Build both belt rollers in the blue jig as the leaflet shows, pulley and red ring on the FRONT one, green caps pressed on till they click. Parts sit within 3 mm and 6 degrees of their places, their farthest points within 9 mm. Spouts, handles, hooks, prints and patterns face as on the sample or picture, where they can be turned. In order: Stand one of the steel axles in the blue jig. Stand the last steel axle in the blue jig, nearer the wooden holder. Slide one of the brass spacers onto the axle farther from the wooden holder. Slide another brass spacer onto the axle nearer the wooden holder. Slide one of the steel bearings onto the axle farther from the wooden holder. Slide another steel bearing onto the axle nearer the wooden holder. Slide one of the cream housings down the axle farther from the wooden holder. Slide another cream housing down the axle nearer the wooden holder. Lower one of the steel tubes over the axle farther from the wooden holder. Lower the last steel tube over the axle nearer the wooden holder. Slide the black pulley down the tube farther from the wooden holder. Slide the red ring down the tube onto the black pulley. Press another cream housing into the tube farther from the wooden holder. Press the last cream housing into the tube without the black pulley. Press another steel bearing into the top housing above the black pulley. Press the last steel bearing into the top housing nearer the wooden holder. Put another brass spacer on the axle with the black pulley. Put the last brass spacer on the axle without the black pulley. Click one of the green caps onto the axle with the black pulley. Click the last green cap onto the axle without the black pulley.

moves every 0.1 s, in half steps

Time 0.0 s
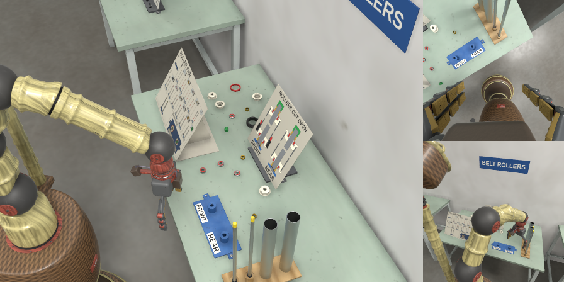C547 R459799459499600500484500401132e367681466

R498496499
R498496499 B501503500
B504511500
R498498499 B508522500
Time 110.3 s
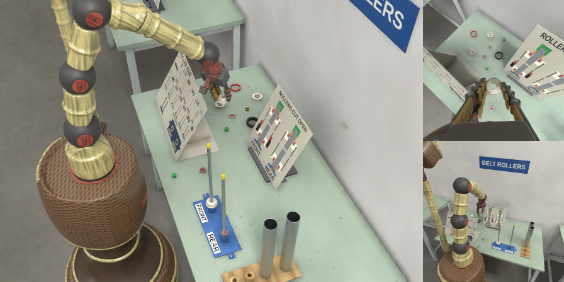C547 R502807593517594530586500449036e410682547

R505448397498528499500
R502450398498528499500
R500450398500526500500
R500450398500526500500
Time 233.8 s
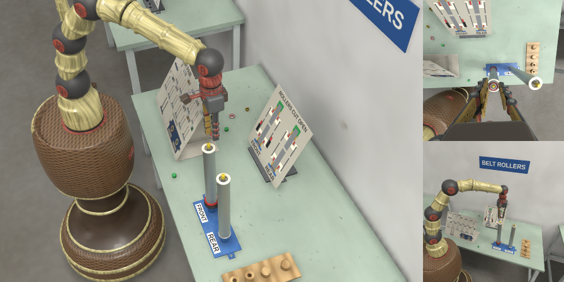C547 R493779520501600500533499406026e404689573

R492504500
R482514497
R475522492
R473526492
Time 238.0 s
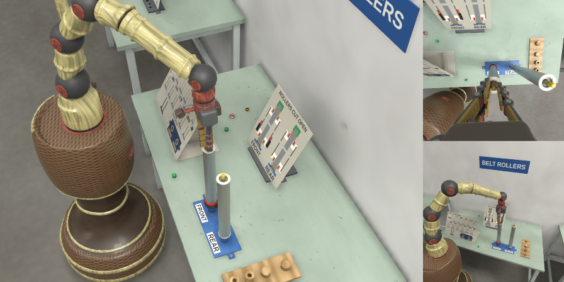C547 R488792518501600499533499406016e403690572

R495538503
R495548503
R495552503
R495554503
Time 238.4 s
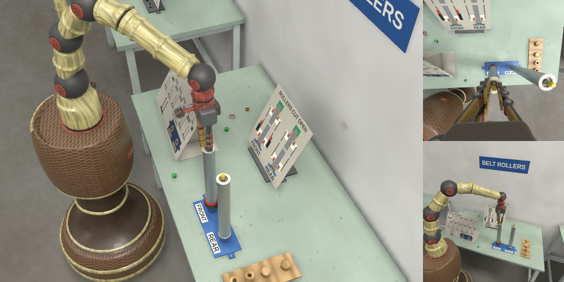C547 R488792518502600499533498406016e404691572

hold
hold
R496540501503500503504
R496522501
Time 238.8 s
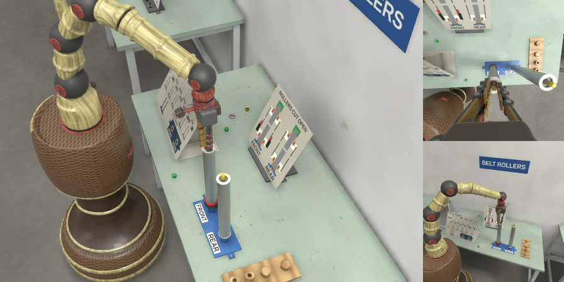C547 R488792518501600499533499406016e404691571

R498490499
R499454504500500500532
R502422521
R502412547
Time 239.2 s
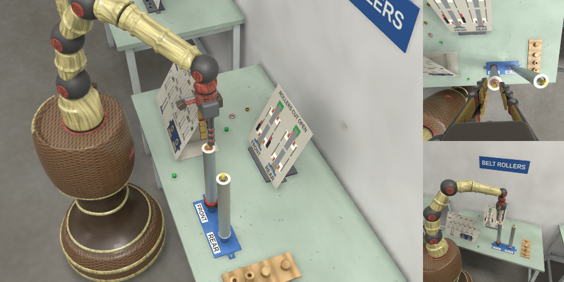C547 R490782521501600499533499406034e402689573

R511436579
R519466600
R522498610
R519518608502500501500
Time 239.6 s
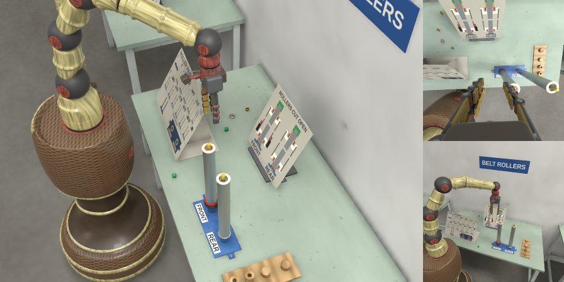C547 R494777541501600499533498406048e399686582

R515534605
R512544602
R513552600
R511558598
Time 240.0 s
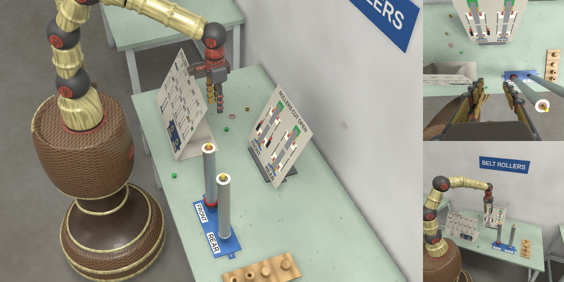C547 R497787563500600499533499406048e399686588

R513562594
R511562591
R510566589
R510566589
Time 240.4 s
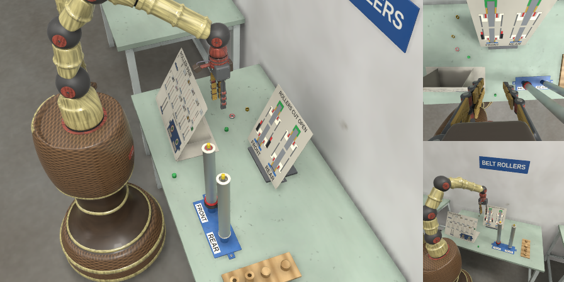C547 R500801583500600499533499406048e403688593

R511568587
R511568587
R511572585
R509572585
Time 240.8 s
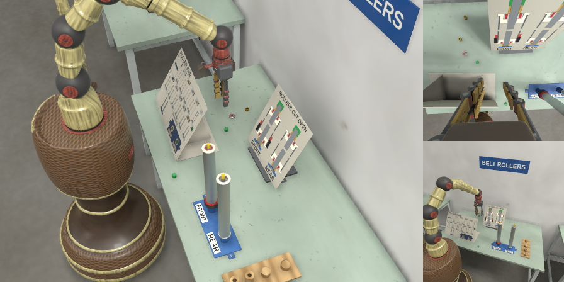C547 R503817602500600499533499406048e411692599

R510572583
R510572583
R512574583
R512574581
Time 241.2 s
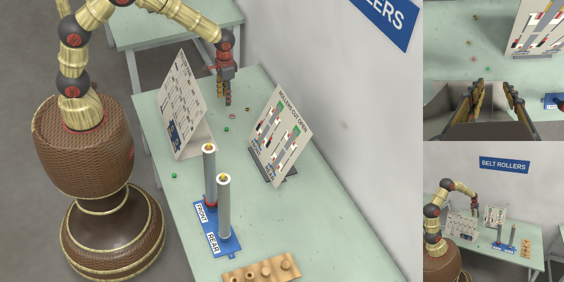C547 R505833621500600499533499406048e420699607

R511576581
R511576579503500499500
R512578577
R513580573
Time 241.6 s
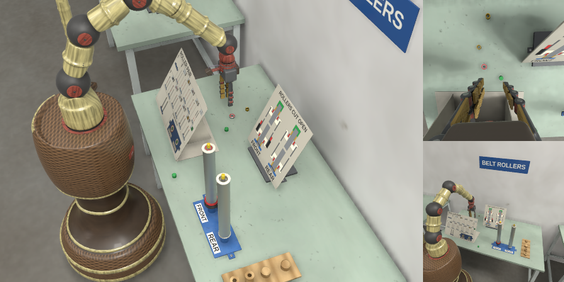C547 R508850638500600499533499406048e430709616

R514586569
R515586561
R514576542
R512560523
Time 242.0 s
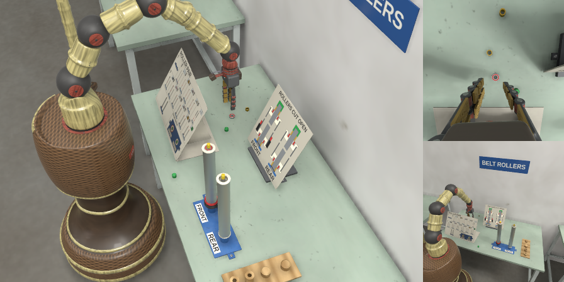C547 R511867650500600499533499406048e440722625

R508536509
R502516501
hold
hold
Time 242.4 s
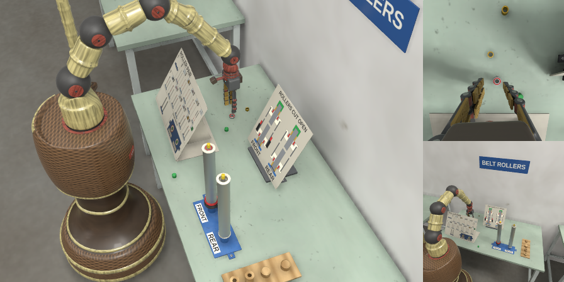C547 R512871650501600499533499406048e442726626

hold
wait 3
R497496495
hold
hold
